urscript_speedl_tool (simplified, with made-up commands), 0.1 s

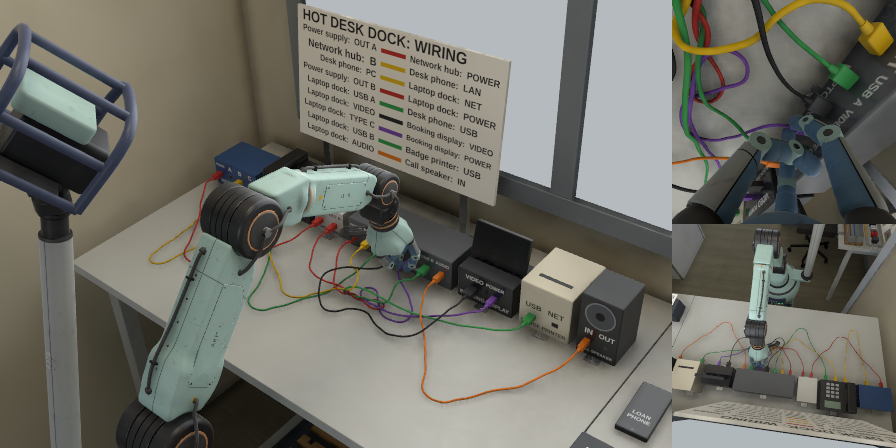R 56 1135 1422, 17 96 21, 63 -27 73, 23, tips 0 29 102, 7 11 149, -10 12 149. Base. Camera 1179, -4 58 81, 100 7 0

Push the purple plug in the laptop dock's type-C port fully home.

speedl(in_tool([0.000, 0.000, 0.000, 0.00, 0.00, 0.00]), a=5)
rq_move(232)
set_thumb([0.000, 0.000, 0.000])
set_index([0.020, -0.128, -0.028])
set_middle([-0.002, -0.137, -0.040])
set_base([0.000, 0.000, 0.00])
